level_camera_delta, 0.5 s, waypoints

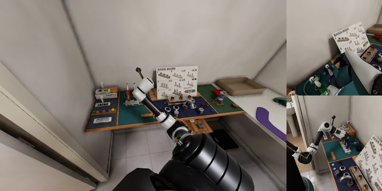R 5 426 641, -44 69 57, 77 -3 64, 30, tips 15 16 124, 16 78 125, 7 43 72, -10 41 63, -22 40 56. Base. Head -44 39. Camera 636, 1 64 77, 100 -1 0

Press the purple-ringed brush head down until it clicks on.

R477475519489458489501t500499500i500500500m500500501r500499503l500500502 B500500500 E501500
